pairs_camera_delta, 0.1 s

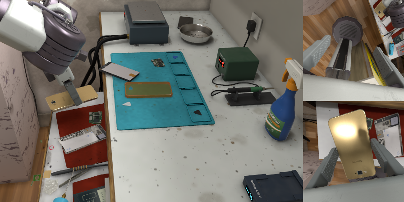R -248 -19 984, 20 69 69, 49 54 -68, 77. L -467 -299 744, -5 80 60, 81 38 -44, 104. Camera 676, 5 -80 -60

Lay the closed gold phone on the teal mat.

R: position x=+3 y=-15 z=-11 rotation rx=-0.5 ry=+0.0 rz=+0.1 grip=-6 | L: position x=+1 y=+0 z=+1 rotation rx=-0.1 ry=-0.1 rz=+0.0
